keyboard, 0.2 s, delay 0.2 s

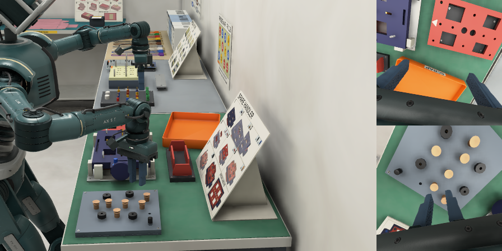R -133 673 1391, -1 100 1, -82 -1 57, 24. L -174 565 2033, 1 100 -1, -11 1 99, 110. Base. Camera 763, 1 34 94, 100 -2 0

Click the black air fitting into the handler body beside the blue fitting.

R> d15 f12 s33
